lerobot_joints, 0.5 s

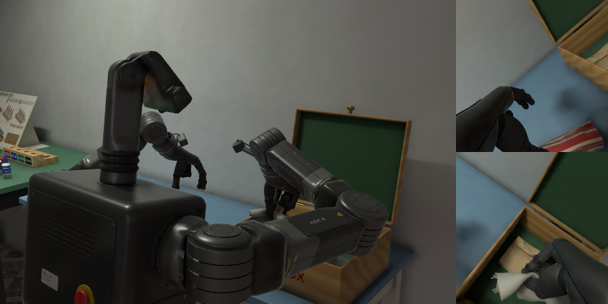R joints 95 14 -71 90 60 -94 72, 552 27 143, -17 11 -98, 98 0 -17, 0, tips 13 39 125, 25 49 125, 2 50 125, -10 43 56, -22 42 51. L joints 68 58 -33 111 63 -91 33, 530 307 167, -1 -4 -100, -100 8 1, 80, tips 15 1 124, 24 -94 125, 7 -94 125, -10 -40 66, -22 -39 60. Torso joints 175. Base. Camera -415 -642 615, 74 63 -25, 64 -77 -1
{"right_j1.pos": 94.5, "right_j2.pos": 13.8, "right_j3.pos": -70.7, "right_j4.pos": 89.8, "right_j5.pos": 59.7, "right_j6.pos": -94.1, "right_j7.pos": 71.7, "right_grip.pos": 0, "right_thumb_x.pos": 12.9, "right_thumb_y.pos": 38.7, "right_thumb_z.pos": 124.5, "right_index_x.pos": 25.4, "right_index_y.pos": 48.9, "right_index_z.pos": 125.3, "right_middle_x.pos": 1.5, "right_middle_y.pos": 50.1, "right_middle_z.pos": 125.5, "right_ring_x.pos": -10.0, "right_ring_y.pos": 42.9, "right_ring_z.pos": 56.0, "right_little_x.pos": -21.9, "right_little_y.pos": 41.8, "right_little_z.pos": 51.1, "left_j1.pos": 68.3, "left_j2.pos": 57.9, "left_j3.pos": -33.0, "left_j4.pos": 110.9, "left_j5.pos": 63.1, "left_j6.pos": -91.2, "left_j7.pos": 32.7, "left_grip.pos": 83, "left_thumb_x.pos": 14.7, "left_thumb_y.pos": 0.7, "left_thumb_z.pos": 124.4, "left_index_x.pos": 24.1, "left_index_y.pos": -93.9, "left_index_z.pos": 125.4, "left_middle_x.pos": 6.7, "left_middle_y.pos": -94.0, "left_middle_z.pos": 125.1, "left_ring_x.pos": -9.9, "left_ring_y.pos": -40.1, "left_ring_z.pos": 65.8, "left_little_x.pos": -21.6, "left_little_y.pos": -39.3, "left_little_z.pos": 59.6, "t1.pos": 175.0, "forward.pos": 0.0, "left.pos": 0.0, "turn_left.pos": 0.0}

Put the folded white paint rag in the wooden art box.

{"right_j1.pos": 93.7, "right_j2.pos": 16.7, "right_j3.pos": -70.0, "right_j4.pos": 95.9, "right_j5.pos": 60.3, "right_j6.pos": -96.1, "right_j7.pos": 74.2, "right_grip.pos": 0, "right_thumb_x.pos": 17.4, "right_thumb_y.pos": 61.7, "right_thumb_z.pos": 115.3, "right_index_x.pos": 20.4, "right_index_y.pos": 38.1, "right_index_z.pos": 120.8, "right_middle_x.pos": 5.0, "right_middle_y.pos": 39.4, "right_middle_z.pos": 119.4, "right_ring_x.pos": -9.9, "right_ring_y.pos": 42.5, "right_ring_z.pos": 55.8, "right_little_x.pos": -21.4, "right_little_y.pos": 41.6, "right_little_z.pos": 51.0, "left_j1.pos": 68.3, "left_j2.pos": 57.9, "left_j3.pos": -33.0, "left_j4.pos": 111.1, "left_j5.pos": 63.1, "left_j6.pos": -91.3, "left_j7.pos": 32.9, "left_grip.pos": 83, "left_thumb_x.pos": 14.8, "left_thumb_y.pos": -0.2, "left_thumb_z.pos": 124.5, "left_index_x.pos": 24.1, "left_index_y.pos": -94.1, "left_index_z.pos": 125.4, "left_middle_x.pos": 6.7, "left_middle_y.pos": -94.2, "left_middle_z.pos": 125.1, "left_ring_x.pos": -9.9, "left_ring_y.pos": -40.0, "left_ring_z.pos": 65.8, "left_little_x.pos": -21.4, "left_little_y.pos": -39.1, "left_little_z.pos": 59.5, "t1.pos": 175.0, "forward.pos": 18.9, "left.pos": 11.4, "turn_left.pos": 0.0}
